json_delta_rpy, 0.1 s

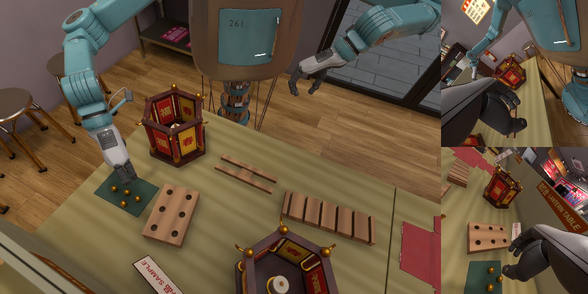R 563 -360 952, 0 0 -100, 92 38 0, 28, tips 15 25 125, 24 69 125, 6 68 125. L 360 141 1033, 0 0 -100, 2 100 0, 30, tips 15 -25 125, 24 -69 125, 7 -69 125. Base. Camera 907 -156 1500, -60 6 -80, 7 100 3

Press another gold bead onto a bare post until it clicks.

{"right": {"position": {"x": 3.4, "y": -1.1, "z": -19.4}, "grip": 0.29}}
